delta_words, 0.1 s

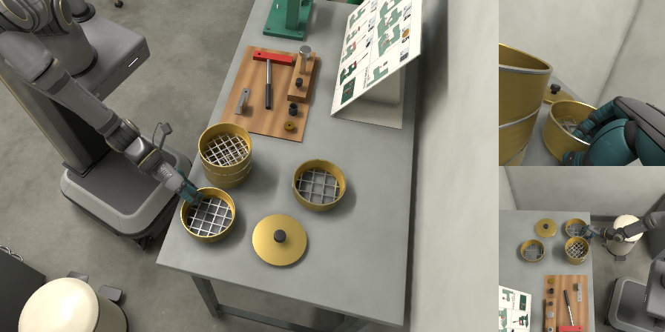R -139 848 428, 56 82 -5, 43 -34 -84, 15, tips 13 26 105, 17 53 106, 3 54 105. Base. Camera 882, -1 86 51, 100 2 0

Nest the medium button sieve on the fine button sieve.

R down 4 tipaway 0 close 10t500506500i500494500m500495500 B500500500
